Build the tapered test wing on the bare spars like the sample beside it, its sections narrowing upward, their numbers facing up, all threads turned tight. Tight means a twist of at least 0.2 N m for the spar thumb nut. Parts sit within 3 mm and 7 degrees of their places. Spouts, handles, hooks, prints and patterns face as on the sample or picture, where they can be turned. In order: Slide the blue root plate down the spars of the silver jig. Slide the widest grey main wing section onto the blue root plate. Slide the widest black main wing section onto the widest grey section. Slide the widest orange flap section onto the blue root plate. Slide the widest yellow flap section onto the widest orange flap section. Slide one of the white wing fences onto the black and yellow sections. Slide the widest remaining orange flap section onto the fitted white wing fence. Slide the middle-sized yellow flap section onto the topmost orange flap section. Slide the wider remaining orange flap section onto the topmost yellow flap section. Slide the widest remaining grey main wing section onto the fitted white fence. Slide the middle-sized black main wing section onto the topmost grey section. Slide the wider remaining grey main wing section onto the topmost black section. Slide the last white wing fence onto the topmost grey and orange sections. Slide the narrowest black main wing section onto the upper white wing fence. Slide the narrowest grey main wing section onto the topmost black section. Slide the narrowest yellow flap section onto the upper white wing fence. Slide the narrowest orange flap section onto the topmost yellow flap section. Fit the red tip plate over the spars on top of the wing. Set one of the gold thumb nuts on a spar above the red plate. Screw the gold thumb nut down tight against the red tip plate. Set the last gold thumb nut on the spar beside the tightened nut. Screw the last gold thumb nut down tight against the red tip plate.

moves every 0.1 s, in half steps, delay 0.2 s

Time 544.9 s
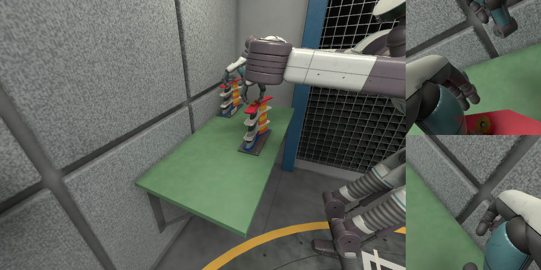C530 R548575528500600500401500512031t524522636i524594638m509554593e671550578 L569589494500600500599500485043t517474653i533410655m509411654e549523385

L472502520t502506501
L480498526t502508501
L491498531
L502500532
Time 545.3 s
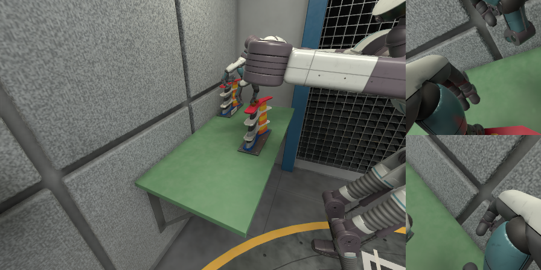C530 R547575528500600500401500512031t524522636i524594638m509554593e671550577 L561590495501600499599499485036t520467653i533410655m509411654e548523383

L512502530e508498533
L521500526e510492532
L529498515
L534498504
